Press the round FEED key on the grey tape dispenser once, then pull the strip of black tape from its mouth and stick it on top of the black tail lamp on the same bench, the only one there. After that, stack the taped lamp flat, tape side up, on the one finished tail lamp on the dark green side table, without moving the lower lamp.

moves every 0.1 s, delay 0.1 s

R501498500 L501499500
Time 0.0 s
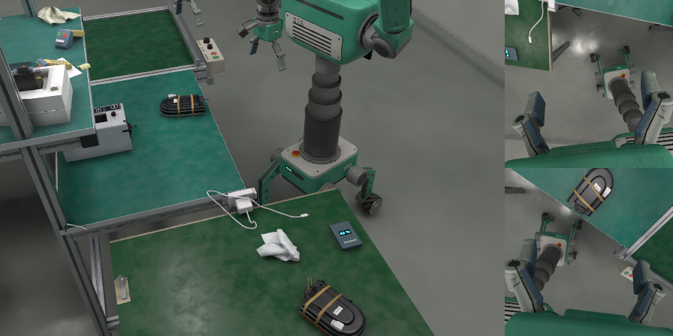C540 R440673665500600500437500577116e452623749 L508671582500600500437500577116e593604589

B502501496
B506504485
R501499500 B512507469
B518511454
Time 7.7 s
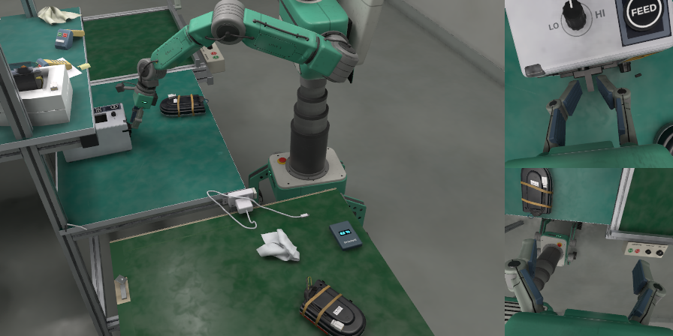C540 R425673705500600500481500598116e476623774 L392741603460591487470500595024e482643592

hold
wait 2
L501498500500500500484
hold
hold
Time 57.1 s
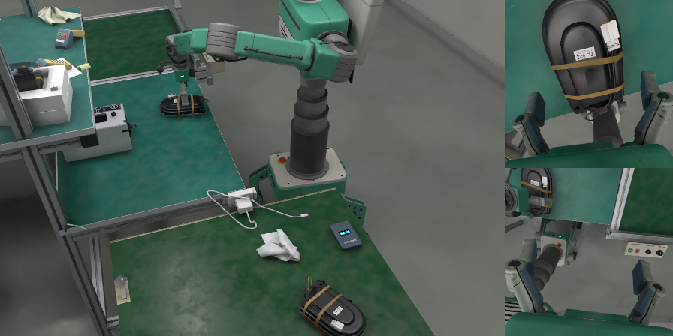C540 R425673705500600500481500598116e476623773 L431748653501600500488500599116e477660591

L501522499e496518504
L501516499e497515503
L501508499
hold
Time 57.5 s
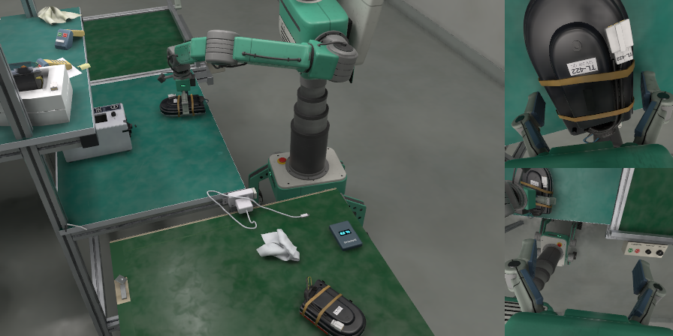C540 R425673705500600500481500598116e476623773 L431757653500600500488500599116e476665591

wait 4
L501499499500500500469
hold
hold
L501498500
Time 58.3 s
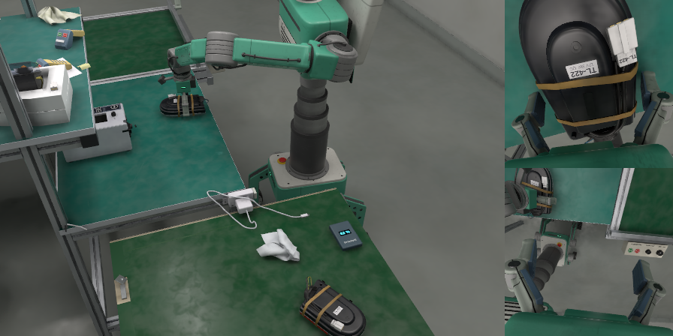C540 R425673705500600500481500598116e476623773 L431757653500600500488500599116e476665591

hold
hold
hold
hold
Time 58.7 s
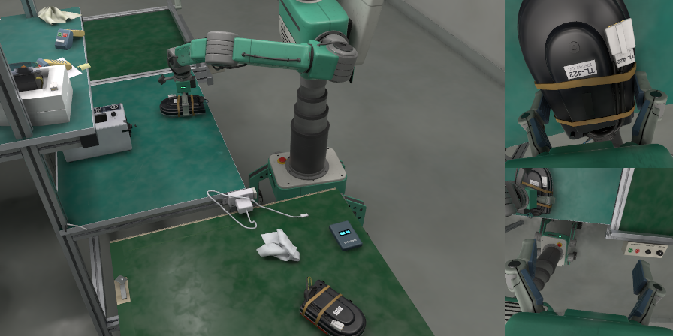C540 R425673705500600500481500598116e476623773 L431757653500600500488500599104e476665591

L501494499
L501485499
L501472499
L501461499
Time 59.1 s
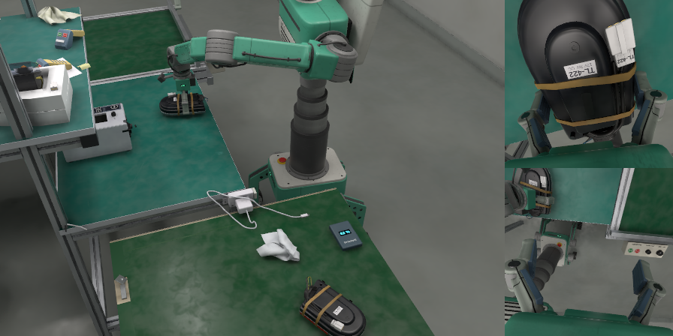C540 R425673705500600500481500598116e476623773 L431752653500600500488500599104e476661591

L505456492500497500500e506479487
L513459478500493500500e510475474
L520469461501488500500e514473462
L526483449501484500500e518475454
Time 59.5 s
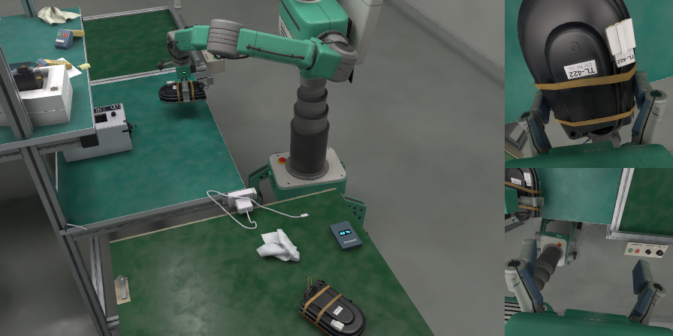C540 R425673706500600500481500598116e476623773 L435737645499600500479500598104e481650581

L530494443500482500500e520481451
L531499441500482499500e523485452
L531499441500482499500e526487454
L531499441500481499500e529489454
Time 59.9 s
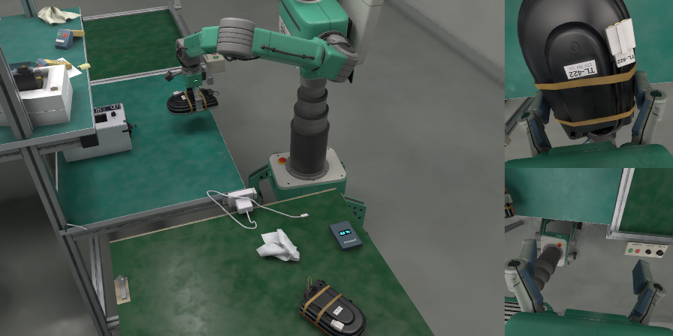C540 R425673705500600500481500598116e476623773 L446736622500600501455499589104e491642560

L532498441499481500500e532491454
L532499440499481499500
L531499440499481499500
L531499441500481499500e541498458
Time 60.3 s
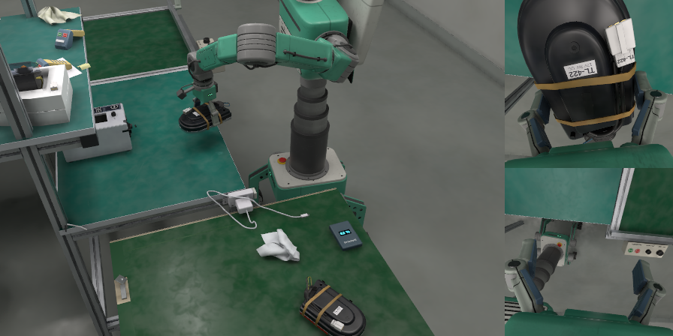C540 R425673705500600500481500598116e476623774 L459736598500600501433499574104e506638541

L531499441500482500500e545503458
L531499441499482500500e548507459
L531499440499481500500
L531499441499481499500
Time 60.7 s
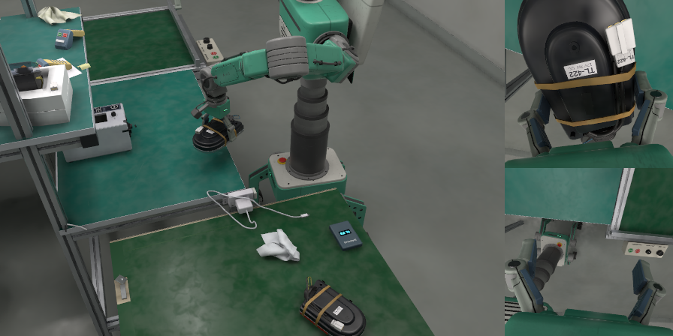C540 R425673705500600500481500598116e476623774 L471736574499600501416499555104e526640524

L531499441499481499500e556518468
L531499441499481499500e559525470
L531499440499481500500e563531473
L531498440499481500500e563539478
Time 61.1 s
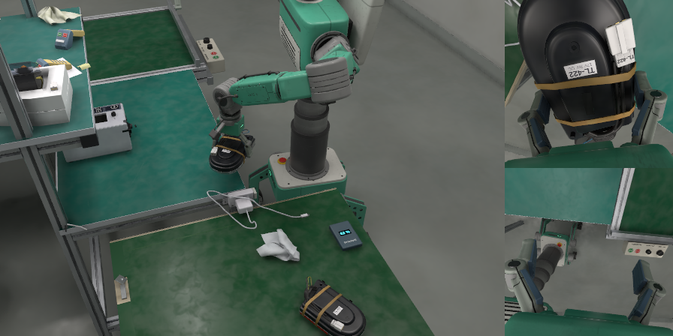C540 R425673705500600500481500598116e476623774 L483736550499600501405499531104e552650511

L528498447499483499500e557546483
L524499457499486499500
L519499465498489499500
L517498467498490499500e527576499
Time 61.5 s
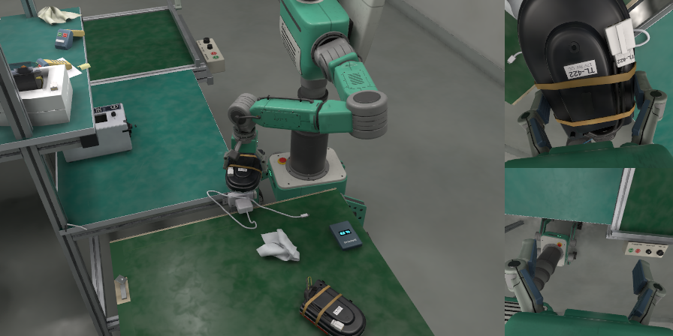C540 R426673705500600500481500598116e476623774 L492736531499600501401499511104e573673505

L522498459499487499500e528578506
L529500448499483499500e530557511
L534500442499481498500e531528511
L533498441499481499500e527507508
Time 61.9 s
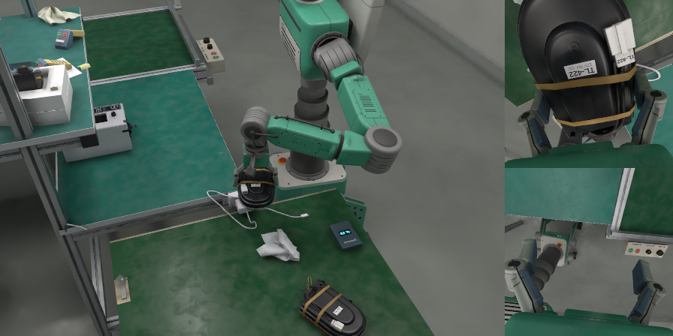C540 R426673705500600500481500598116e476623774 L502736512499600501401499489104e585699509

L532498441499481499500e523504507
L532498441498481499500e516505506
L531497441498481499500e512500504
L532498441499481499500e509496502
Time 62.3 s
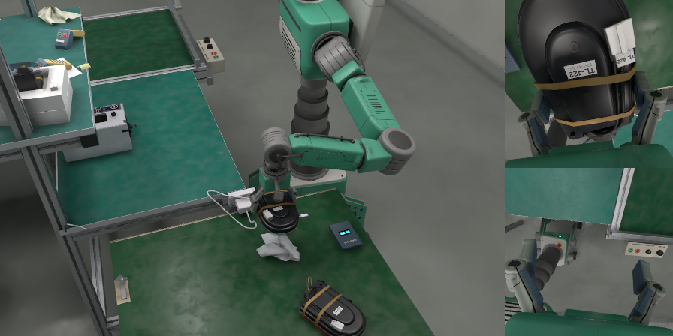C540 R425673705500600500481500598116e476623774 L514736488499600501407500464104e594701512

L531498442499481499500
L532498441499482499500
L531499441499482499500
L531500442499483499500
